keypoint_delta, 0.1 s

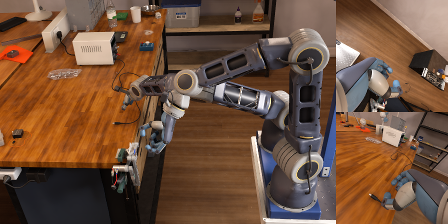R -252 910 1412, -52 85 -1, 3 3 100, 14, tips 14 20 90, 14 58 92, 5 36 62, -8 34 55. L -114 687 873, -93 36 -5, -33 -80 51, 14, tips 14 -20 90, 14 -58 92, 5 -36 62, -9 -34 56. Camera 2003, -3 56 83, 100 6 0

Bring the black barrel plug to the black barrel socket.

R479534479496499507500497516t500499501i500500500m501500500r500500499 L489503505500505490508514493t500501501i500500500m500500499r500500499
